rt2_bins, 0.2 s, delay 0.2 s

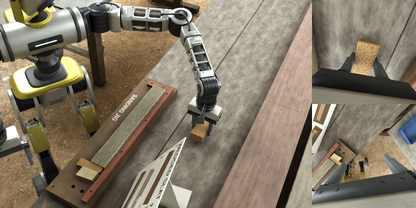R 504 -238 1057, 0 0 -100, 0 -100 0, 110. L 489 415 843, 1 0 -100, -86 -51 0, 51. Base. Camera 1164 -173 1848, -61 35 -71, 49 87 1

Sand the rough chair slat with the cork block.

0 128 128 128 128 128 128 0 95 126 140 128 128 130 160 128 128 128
